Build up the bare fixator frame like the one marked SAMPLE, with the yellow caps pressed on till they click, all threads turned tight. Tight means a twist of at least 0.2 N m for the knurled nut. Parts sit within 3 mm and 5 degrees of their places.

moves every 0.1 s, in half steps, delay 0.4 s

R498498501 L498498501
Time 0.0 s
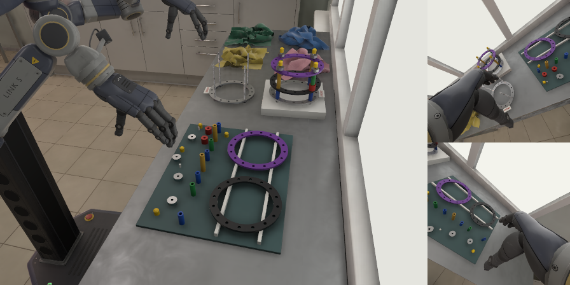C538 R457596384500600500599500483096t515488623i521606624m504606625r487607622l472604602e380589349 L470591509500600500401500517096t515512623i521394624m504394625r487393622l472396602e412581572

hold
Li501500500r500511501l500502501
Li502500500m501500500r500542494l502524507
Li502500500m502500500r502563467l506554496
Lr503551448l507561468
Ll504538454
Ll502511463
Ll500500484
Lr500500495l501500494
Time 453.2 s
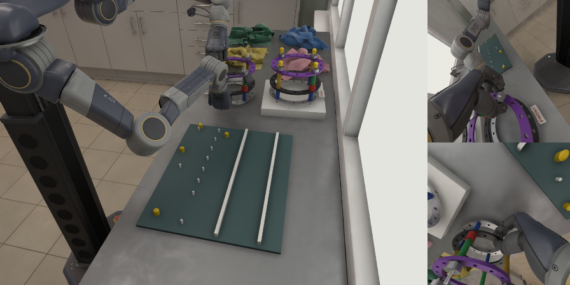C538 R504646508519531593494595470000t514539624i523553625m506552626r490543556l478542551e452614406 L491624518500600501512499599035t515478624i523428625m506428625r490460566l479461560e434557582

hold
Lt500495500i500504500m500505500
hold
Lt500495500i500504500m500505500
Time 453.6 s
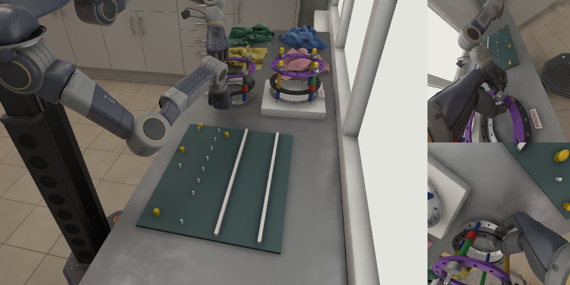C538 R504646508519531593494595470000t514539623i523553625m506552626r490543556l478542551e452614406 L491625518500600501496499600035t515478624i523428625m506428625r490460566l479461560e431556583

Lt500496500i500504500m500505500
Lt500496500i500504500m500505500
Lt500496500i500504500m500505500
Lt500501500i500504500m500501500
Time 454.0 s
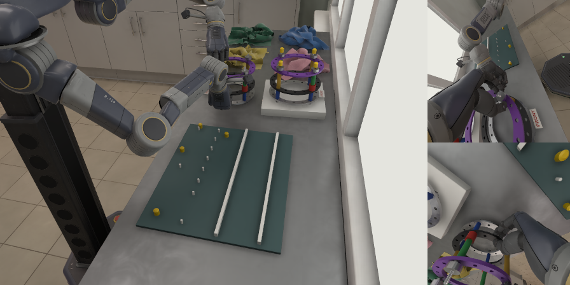C538 R504646508519531593494595470000t514539623i523553625m506552626r490543556l478542551e452614406 L492625518500600501497499600027t515474624i523432625m506432625r490460566l479461560e431556583

Lt500499500i500499500m500502499
Lt501485496i499505499m500508497r500500499l500500499
Lt503472490i498511496m499514494r500500497l500500497
Lt503467486i498516494m499516492l501500497
Lm499516492r500500497
L497500497500510500500t503471488i498514495m500515493r500500497l501499497
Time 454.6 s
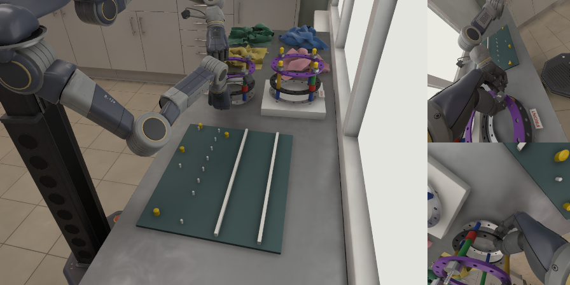C538 R504646508519531593494595470000t514539623i523553625m506552626r490543556l478542551e452614406 L491625517500600500497500600021t515472625i524436625m506436626r490460566l479461560e431556583

L497500497500528500500t502475490i498512496m500514494e528508488
L497500497500542500500r500500497l500500498
L497502497500546500500t501471488i498514495m499515494r500500497l500500498
L495502498500546500500t499467485i497516494m499515493l500500498e543510478
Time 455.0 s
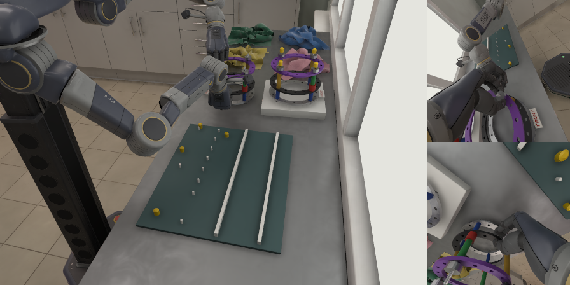C538 R504646508519531593494595470000t514539623i523553625m506552626r490543556l478542551e452614406 L492625518500600501498500600016t516469624i524437625m506438625r490460563l479461557e431556583

L495502498502546499500t498464483i497518493m499515492r500499498l500499498
L495502498503548501500t496464483m500514493r500499498
L495500498501548502500i498519493l500499499
L494500500500548500500t492465483m500512494r499499499l500499499e537504474
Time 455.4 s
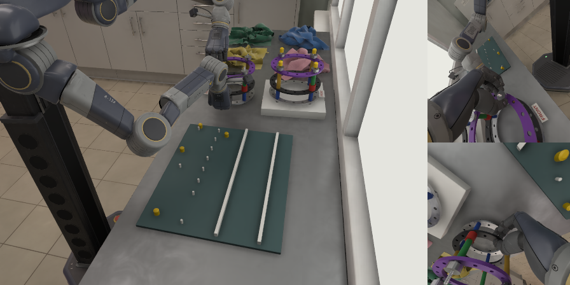C538 R504646508519531593494595470000t514539623i523553625m506552626r490543556l478542551e452614406 L492625517501600500528500596016t521469624i524437625m506440625r490460559l479461554e437559581

Rt502526488i499491496m498476482 L494502500500548500500
L497500499502536499500t489465483r500499499l500499499
L498500496502518499500t488467484i497517493m500514493r500498499
hold
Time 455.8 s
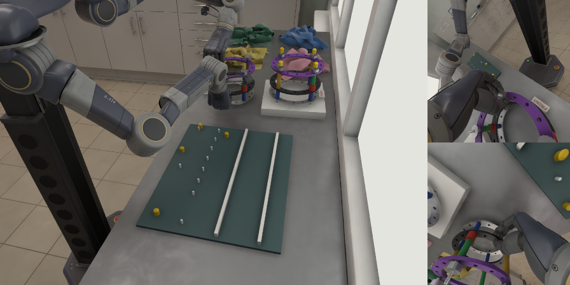C538 R504646508519531593494595470000t514539623i523553625m506552626r490543556l478542551e452614406 L492625517500600500559500581014t525468624i523437625m506442624r490459557l479459552e445561576

Lt486467484
hold
Lt492483494i499509497m501508497
Lt501500500i501500500m500501500
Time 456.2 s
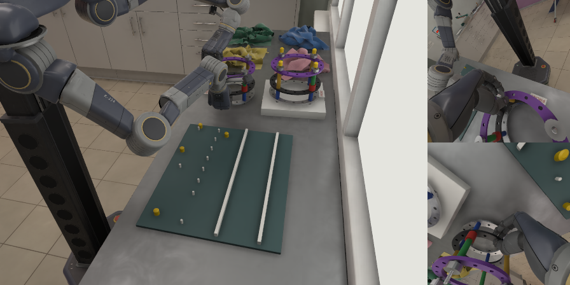C538 R504646508519531593494595470000t514539623i524553625m506553626r490543556l478542551e452614406 L491625518501600500574499567012t525467623i523438625m504441624r490457556l478458551e450561572

Lt500501500i500498500m500499500
L497500499t500502500i500497500m500497500
Lt498503500i499496500m500495500
Lt496506500i500494500m500493500r500501502l500501501
Lt491507500i500497500m501492500r500504504l501503503
Lt492504501m502495501r500501505l501502505
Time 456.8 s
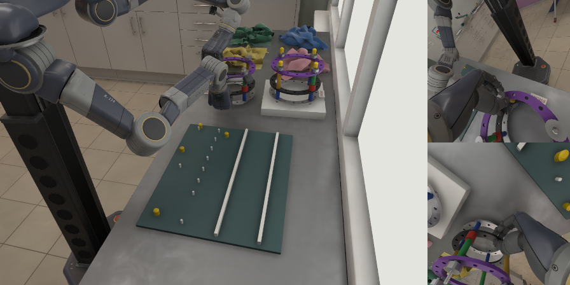C538 R504646508519531593494595470000t515539623i524553625m506553626r490543556l478542551e452613406 L492625517501600500574499567015t527469624i524437625m504441624r490457556l478458551e450561571

Lt494501501i501500501r500501503
Lt497500501r500499505l500500502
Lt498500500l500500503
hold
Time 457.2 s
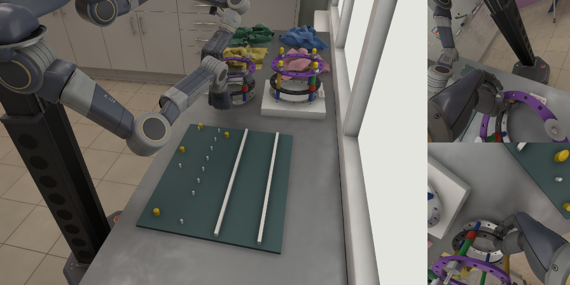C538 R504646508519531593494595470000t515539623i524553625m506553626r490543556l478542551e452613406 L492625517501600500575499567027t522474624i523431625m504433624r490459558l478460552e450561571

Li500499500r500500502l500500503
Lt499502500i500497500m500498500
L497498499500498500500r500501501
L497498499500494500500r500501501l501500501
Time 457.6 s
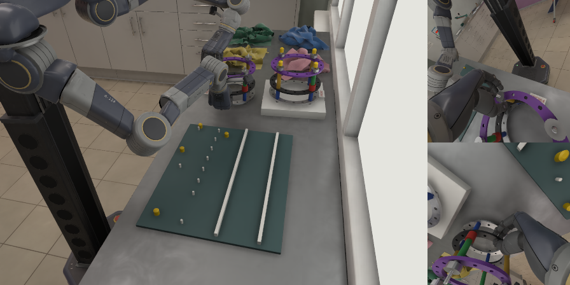C538 R504646508519531593494595470000t515539623i524553625m506553626r490543556l478542551e452613406 L492625517501600500575499567030t516476625i524431626m506431625r490459563l478461556e450561571

L497496497500492500500t500501500
L497494497500484500500e493494505
L497492499500472500500
L497492499500450500500
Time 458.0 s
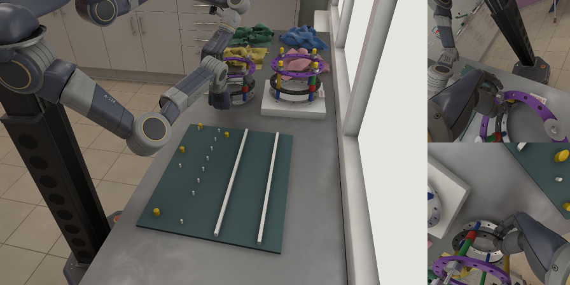C538 R504646508519531593494595470000t515539623i524553625m506553626r490543556l478542551e452613406 L492625518501600500574499567034t515477624i524429626m506429625r490459565l478461559e450561572

Rt503526488i498492497m498475481 L497496499500422500500e441490540
L497500499499418498500
L496502500499438498500
L497502497499466498500e471494514
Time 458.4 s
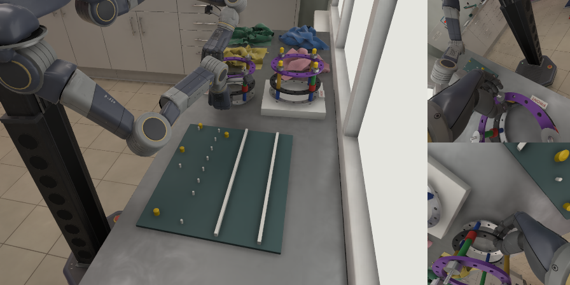C538 R504646508519531593494595470000t515539623i524553625m506553626r490543556l478542551e452614406 L492624517500600501561499579034t515478624i524428626m506429625r490460566l479461560e447560574

L498500496500486500500
hold
hold
hold
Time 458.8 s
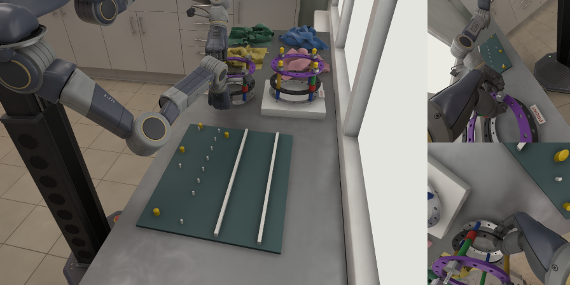C538 R504646508519531593494595470000t515539623i524554625m506553626r490543556l478542551e452613406 L491625518500600501514499599034t515478624i524428626m506429625r490460566l479461560e435558582

Lt500495500i500507500m500505500
hold
Lt500495500i500507500m500505500
Lt500495500i500507500m500505500
Lt500496500i500507500m500505500
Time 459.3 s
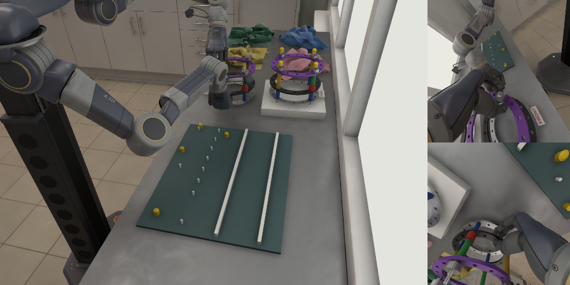C538 R504646508519531593494595470000t515539623i524554625m506553626r490543556l478542551e452614406 L491625517500600501511499599034t515478624i524429626m506429625r490460566l479461560e434557582

Lt500496500m500505500
Lt500493498i499505498m500503498
Lt502478492i497511495m500509495r500500497l500500498
Lt504465485i496517492m500515492
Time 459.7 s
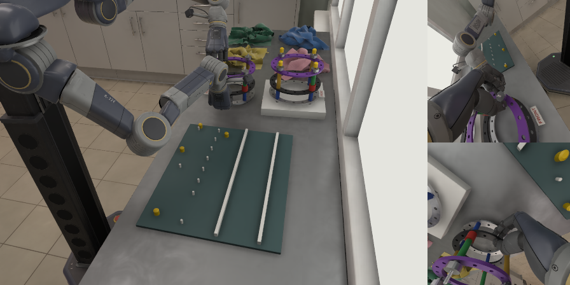C538 R504646508519531593494595470000t515539623i524554625m506553626r490543556l478542551e452613406 L491625517500600500511499599021t515472625i524437626m506435626r490460566l479461560e434557582

Lt504464483i496519492m499517492r500500497l501500497
L497498497500510500500i497521492m499517492r500500497l501499497
L497500497500530500500r500500497
L498500496500542500500r500500497l500500498e541510478
L498500496500546500500r500500497l500500498
